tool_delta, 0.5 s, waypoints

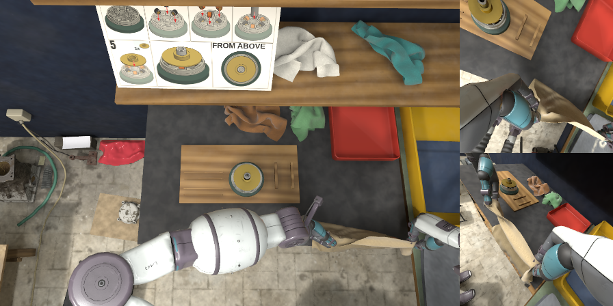R 567 1036 -8, 0 94 -35, -43 31 85, 0, tips 16 50 154, 28 62 155, 6 63 155. L 311 1036 -3, 81 41 -41, 27 -90 -35, 0, tips 20 -52 151, 29 -68 155, 6 -68 153. Base. Camera 1209, 0 97 26, 100 0 0

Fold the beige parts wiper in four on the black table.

R486524486500500500500t507524491i500484494m501491495 L523493489501519469500t502495499i500505498m500501500 B500500500
